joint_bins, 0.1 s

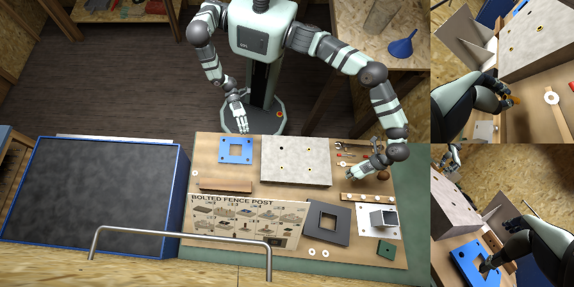R joints 124 -13 24 123 -32 67 -47, 446 103 131, 47 40 -79, 60 51 61, 81, tips 13 -10 103, 18 89 104, 3 90 105, -11 90 102. L joints 122 64 -8 49 -32 -59 -74, 452 591 91, 0 -1 -100, -77 64 0, 9, tips 13 -27 104, 20 -47 105, 5 -49 105, -8 -35 50. Torso joints 709. Base. Camera 911 286 1136, -31 -24 -92, -43 90 -9

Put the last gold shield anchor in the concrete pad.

128 128 128 128 128 128 128 255 128 128 128 128 128 128 128 128 128 128 128 128 146 119 109 142 122 130 130 0 128 128 128 128 128 128 128 128 128 128 128 128 128 128 128 128
